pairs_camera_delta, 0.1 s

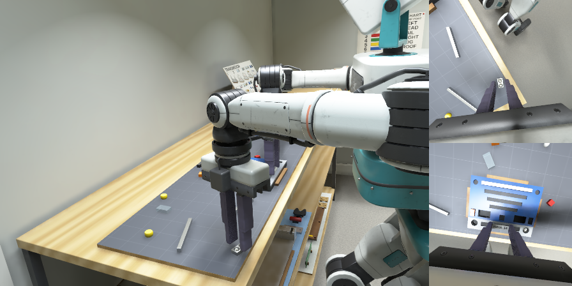R 169 69 941, 8 95 31, 41 -31 86, 47. L 47 187 627, 9 95 31, 68 17 -71, 26. Base. Camera 408, -8 -95 -31

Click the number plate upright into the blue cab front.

R: position x=+1 y=+10 z=+3 rotation rx=+0.0 ry=+0.1 rz=+0.0 grip=-10 | L: position x=+0 y=+6 z=+2 | base forward=+0 left=+0 turn_left=+0.0
